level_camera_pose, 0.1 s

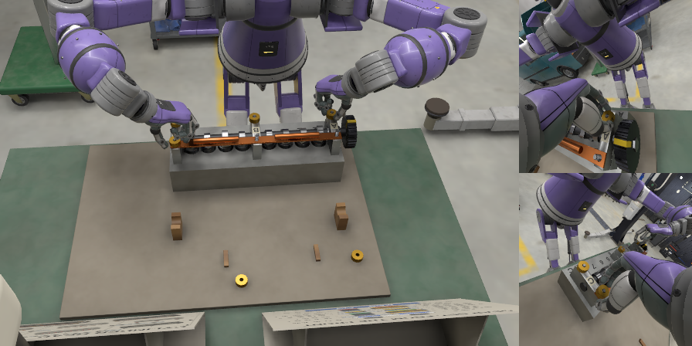R -182 845 824, 0 100 0, 86 0 51, 33, tips 15 23 124, 24 71 125, 6 71 125, -10 41 66. L 185 849 920, 0 100 0, 65 0 -76, 17, tips 15 -34 124, 24 -67 125, 6 -65 125, -10 -40 63. Base. Camera 1001, 1 76 65, 100 -1 0
R455711456500600500586500551033t500500500i500500500m500500500r500500500 L546712480500600500565500424017t500500500i500500500m500500500r500500500 B500500500

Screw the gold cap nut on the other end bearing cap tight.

R455711456500600500586500551032m499499500r500500501 L546712480500600500554500416002t503475489i498514496m500515494r500500497
